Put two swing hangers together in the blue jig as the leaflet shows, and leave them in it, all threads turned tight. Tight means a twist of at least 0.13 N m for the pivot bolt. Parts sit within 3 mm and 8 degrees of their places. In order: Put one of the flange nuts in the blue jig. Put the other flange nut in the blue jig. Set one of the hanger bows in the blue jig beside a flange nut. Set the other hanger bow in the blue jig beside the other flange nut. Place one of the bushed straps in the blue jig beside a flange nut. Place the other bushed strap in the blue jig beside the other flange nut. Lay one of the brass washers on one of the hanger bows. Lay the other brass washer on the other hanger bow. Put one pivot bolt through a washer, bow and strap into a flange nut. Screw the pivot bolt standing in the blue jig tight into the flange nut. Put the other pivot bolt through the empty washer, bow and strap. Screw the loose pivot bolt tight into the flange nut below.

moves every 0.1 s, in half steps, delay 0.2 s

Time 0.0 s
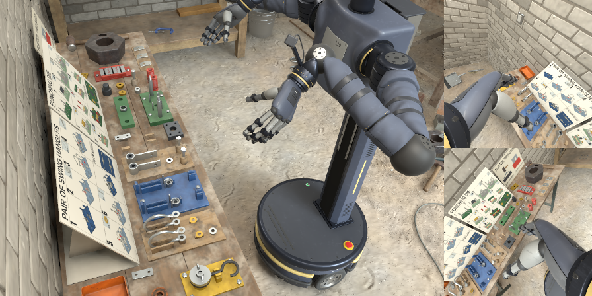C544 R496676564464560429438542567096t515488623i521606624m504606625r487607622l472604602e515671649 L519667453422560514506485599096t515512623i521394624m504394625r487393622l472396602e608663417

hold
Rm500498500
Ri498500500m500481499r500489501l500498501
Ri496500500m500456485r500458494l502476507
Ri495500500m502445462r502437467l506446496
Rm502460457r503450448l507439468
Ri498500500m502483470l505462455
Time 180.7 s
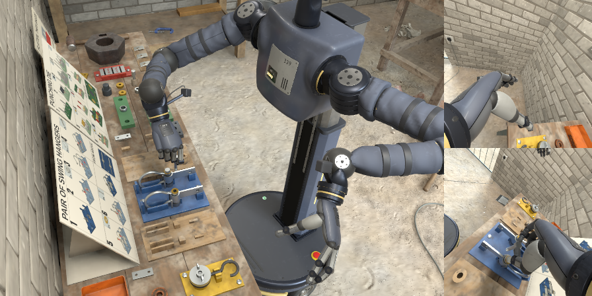C544 R468728471501600500548500412005t518533606i518559608m507545563r490542556l478541551e454701569 L542697372427561469451485586096t515512623i521394624m504394625r487393622l472396602e643656417

R502502450498494501500
R502502460498496501500
R502502470498498501500
R501500479498498501500
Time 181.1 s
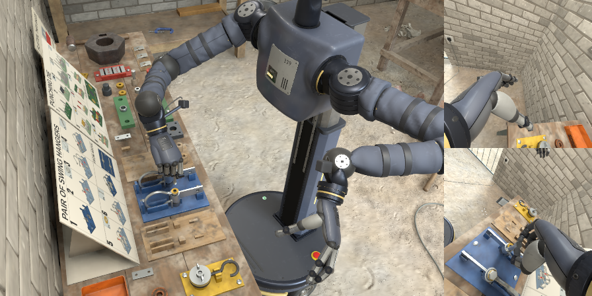C544 R468729459501600499552499415005t518533606i518559608m507545563r490543556l478541551e455700556 L542697372427561469451485586096t515512623i521394624m504394625r487393622l472396602e643656417

R500500490
hold
hold
hold
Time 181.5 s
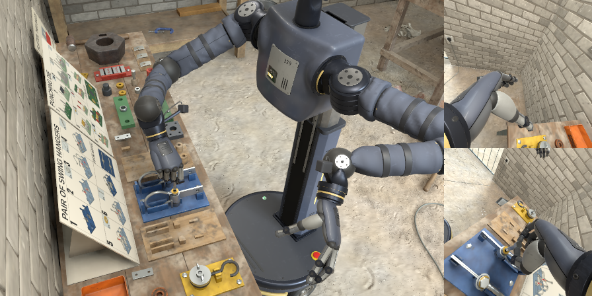C544 R468729455500600499553499415005t518533606i518559608m507545563r490543556l478541551e456700551 L542697372427561469451484586096t515512623i521394624m504394625r487393622l472396602e643656417

hold
R499504498500500497500
R499508498502500496500
hold
hold
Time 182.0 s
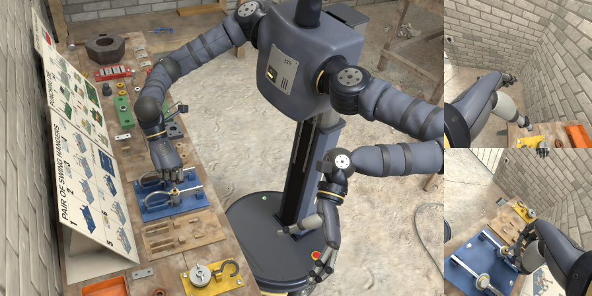C544 R468730455501600499553498415005t518533606i518559608m507545563r490543556l478541551e456700551 L542697372427561469451484586096t515512623i521394624m504394625r487393622l472396602e643656417

R498502501
R498506501
R498508501e497498502
R500508500
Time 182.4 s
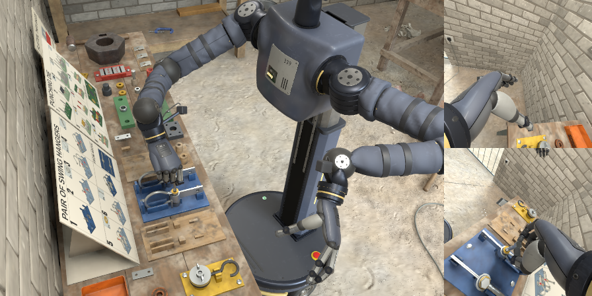C544 R468730455502600499553499415005t518533606i518559608m507545563r490543556l478541551e457700551 L542697372427561469451484586096t515512623i521394624m504394625r487393622l472396602e643656417

hold
R500502500
hold
hold
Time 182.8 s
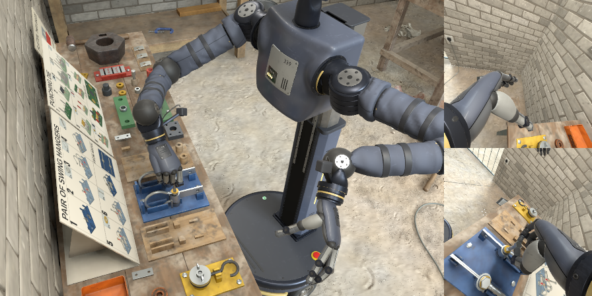C544 R468732455502600499553499415005t518533606i518559608m507545563r490543556l478541551e456700551 L542697372427561469451484586096t515512623i521394624m504394625r487393622l472396602e643656417

R500504500
R498508501
R500512503
R500514503
R501520502
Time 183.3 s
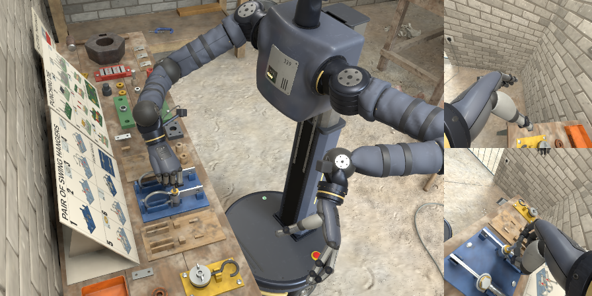C544 R468733455502600499553499415005t518533606i518559608m507545563r490543556l478541551e456701551 L542697372427561469451484586096t515512623i521394624m504394625r487393622l472396602e643656417

R500526500
R501528502
R501524502
R500518500
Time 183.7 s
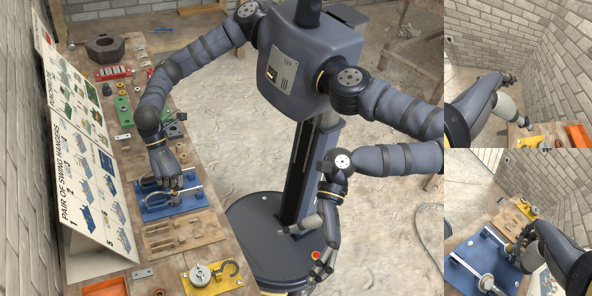C544 R468737455502600499553499415005t518533606i518559608m507545563r490543556l478541551e457703552 L542697372427561469451485586096t515512623i521394624m504394625r487393622l472396602e643656417

R500514500
R500512500
R500508500
R500504500
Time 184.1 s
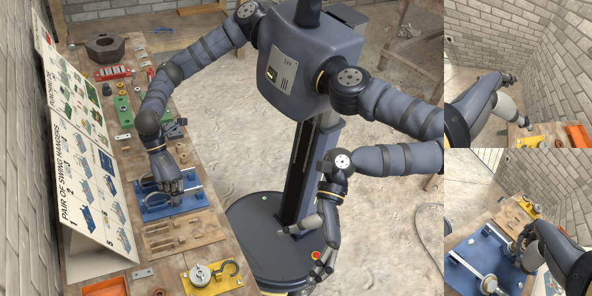C544 R468742455502600499553499415005t518533606i518559608m507545563r490543556l478541551e458704552 L542697372427561469451485586096t515512623i521394624m504394625r487393622l472396602e643656417

R500502500
hold
hold
R501502502501508502500
R501502502502522503500
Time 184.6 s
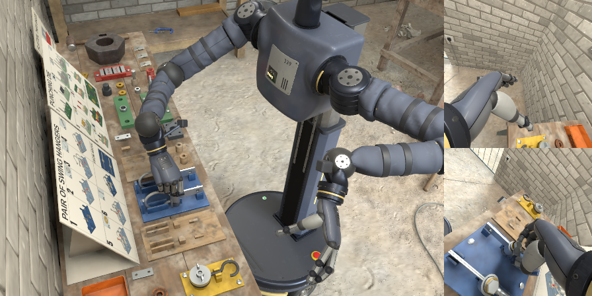C544 R468743455502600499553498415004t518533606i518559608m507545563r490543556l478541551e459705552 L542697373427561469451485586096t515512623i521394624m504394625r487393622l472396602e643656417

R501502502501552502500e511526524
R500502503501584502500e520542530
R500502503500602500500
R500502503500608500500
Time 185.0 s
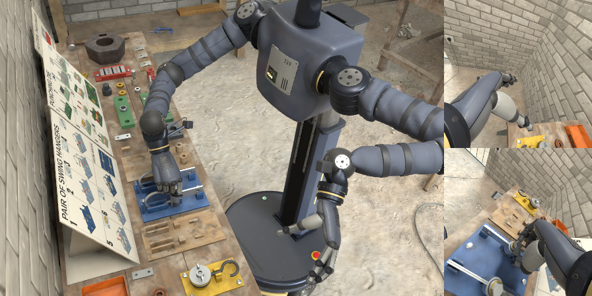C544 R468743455500600500536500407004t518533606i518559607m507545563r490543556l478541551e459707554 L542697372427561469451484586096t515512623i521394624m504394625r487393622l472396602e643656417

R500502503500608500500
R501500502500604503500
R501500502500570503500e526516468
hold
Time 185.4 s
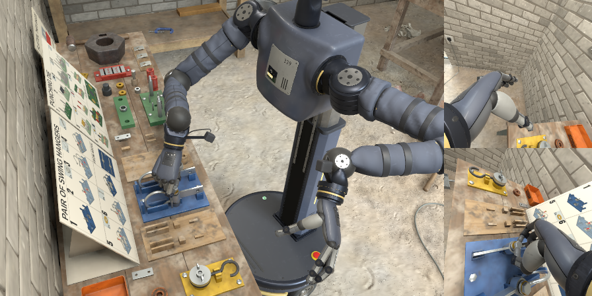C544 R468743456501600500462501408004t517533606i518559607m507545563r490543556l478541551e465716555 L542697373427561469451485586096t515512623i521394624m504394625r487393622l472396602e643656417

R498500501501506502500
hold
hold
R502500499500498500500t501504498i501494497
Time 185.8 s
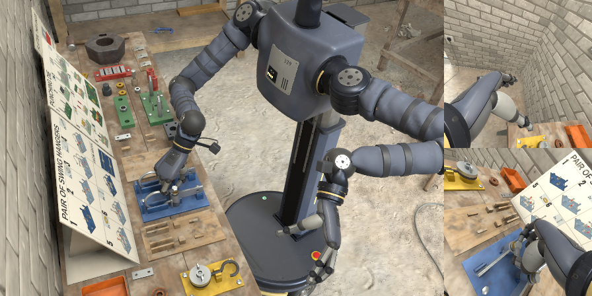C544 R468743456500600500435500424004t517533606i518559607m507545563r490543556l478541551e469718551 L542697372427561469451484586096t515512623i521394624m504394625r487393622l472396602e643656417

R502500499500494500500t500502499i500498499
R500500500500482500500t500499500i500501500
R498500501500464500500t500498500i500502500
R499502498502434499500t500496502i500502500
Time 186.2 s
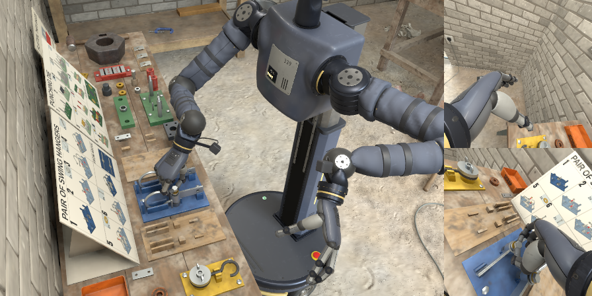C544 R468743456500600500436500423005t517533606i518560607m507545563r490543556l478541551e468718551 L542697372427561469451484586096t515512623i521394624m504394625r487393622l472396602e643656417

R499502498502408499500t500495501i500503500
R499498498499398498500t499495500i499505500m500499505r500500503l501498502
R499498498499396498500t500498499m500498507r500499504l500498505
R500498497499396498500m500498507r500496505l500498505
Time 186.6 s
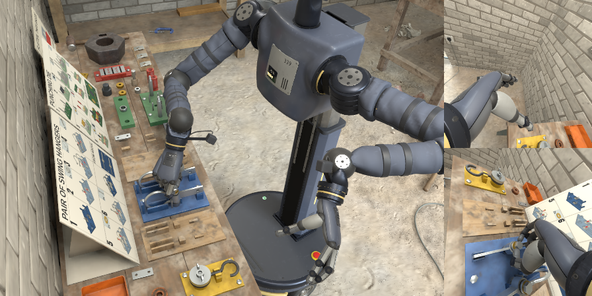C544 R468743456500600501477501403010t517529608i518563608m507545563r490543556l478541551e463713556 L542697372427561469451484586096t515512623i521394624m504394625r487393622l472396602e643656417

R502498499499398498500m500500506r500498505
R502498499499396498500r500500504
R502498499499394498500m500501503r500501503l501500502
R504498499499392498500r500500502
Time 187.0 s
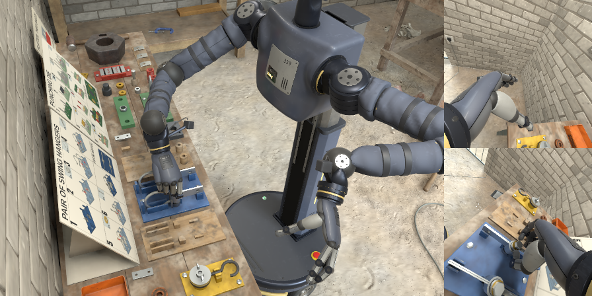C544 R468743455499600501550501413013t517527607i517567608m507543571r490540562l478539556e459705552 L542697373427561469451485586096t515512623i521394624m504394625r487393622l472396602e643656417

R504498499500394500500r500500502
R503498500500428500500l500500502
R501498502502470499500r500500501
hold
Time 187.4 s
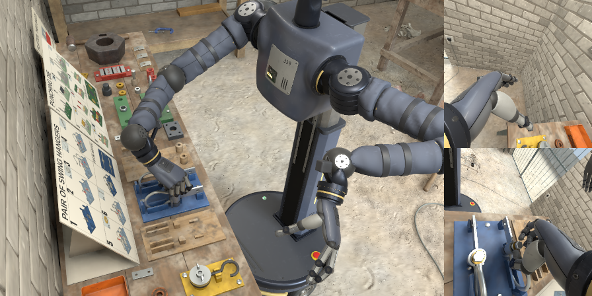C544 R469743455500600500596500474014t517527607i517567608m507544574r490540565l479539558e462697534 L542697372427561469451485586096t515512623i521394624m504394625r487393622l472396602e643656417

hold
hold
hold
R500500497t500505500i500495500
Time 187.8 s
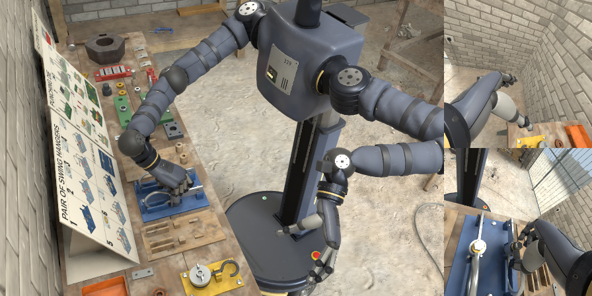C544 R469743456501600500599499487014t517527607i517567608m507544574r490541566l479539560e464695530 L542696373427561469451485586096t515512623i521394624m504394625r487393622l472396602e643656417

R500500497500502503500
Ri501495500
R500500503500504500500t500502500i501495500
R501500502499516498500i501495500
